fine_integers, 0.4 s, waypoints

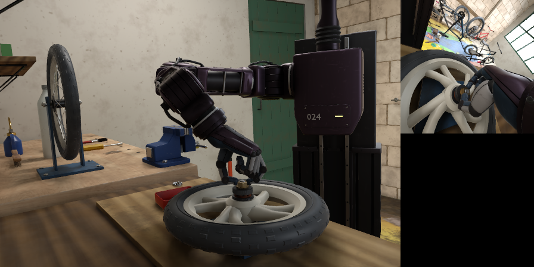R 504 -93 105, 0 0 -100, -40 92 0, 6, tips 15 25 90, 15 51 92, 5 37 53, -9 36 47, -18 35 42. Base. Camera 1036 119 278, -87 -48 -12, -48 88 -6
50404,-9256,10519,6421,-30748,-17,625,1520,2523,9024,1497,5081,9171,542,3735,5315,-862,3581,4667,-1829,3534,4238,0,0,0

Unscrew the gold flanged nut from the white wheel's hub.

50557,-9483,10447,-5578,-30943,117,1689,1402,1830,9027,1393,5979,9169,542,3635,5815,-861,3481,4967,-1829,3434,4538,4,14,4
